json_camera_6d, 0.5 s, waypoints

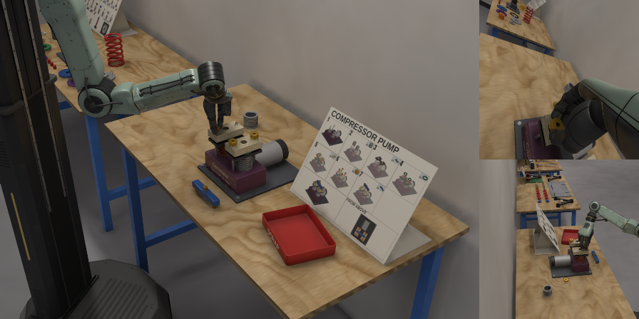R -78 -107 1872, 2 84 54, 14 -54 83, 18, tips 18 38 148, 31 74 150, 8 74 149, -14 51 68. Base. Camera 1103, -1 -84 -54
{"arm": {"position": [-0.078, -0.107, 1.872], "rotation": [-0.990, -0.064, 0.128, 0.142, -0.537, 0.831], "gripper": 0.018, "thumb": [0.018, 0.038, 0.148], "index": [0.031, 0.074, 0.150], "middle": [0.008, 0.074, 0.149], "ring": [-0.014, 0.051, 0.068]}, "base": [0.000, 0.000, 0.000]}

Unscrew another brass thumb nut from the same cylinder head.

{"arm": {"position": [-0.080, -0.107, 1.871], "rotation": [-0.999, 0.028, -0.040, -0.048, -0.537, 0.842], "gripper": 0.019, "thumb": [0.018, 0.036, 0.148], "index": [0.031, 0.075, 0.150], "middle": [0.008, 0.075, 0.149], "ring": [-0.014, 0.050, 0.068]}, "base": [0.000, 0.000, 0.000]}
